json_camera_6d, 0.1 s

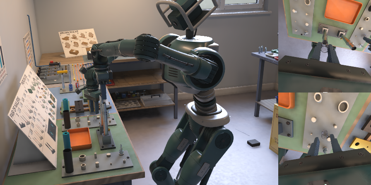R -247 102 1722, 3 95 32, -69 -22 69, 34. L -161 15 1409, 4 95 32, -23 -31 92, 21. Base. Camera 1498, -3 -95 -33
{"right": {"position": [-0.247, 0.102, 1.722], "rotation": [-0.727, 0.244, -0.642, -0.686, -0.217, 0.694], "gripper": 0.034}, "left": {"position": [-0.161, 0.015, 1.409], "rotation": [-0.973, 0.110, -0.202, -0.227, -0.307, 0.924], "gripper": 0.021}, "base": [0.000, 0.000, 0.000]}

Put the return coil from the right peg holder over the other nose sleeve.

{"right": {"position": [-0.247, 0.110, 1.724], "rotation": [-0.728, 0.243, -0.641, -0.685, -0.217, 0.695], "gripper": 0.034}, "left": {"position": [-0.161, 0.017, 1.410], "rotation": [-0.973, 0.110, -0.202, -0.227, -0.307, 0.924], "gripper": 0.000}, "base": [0.000, 0.000, 0.000]}
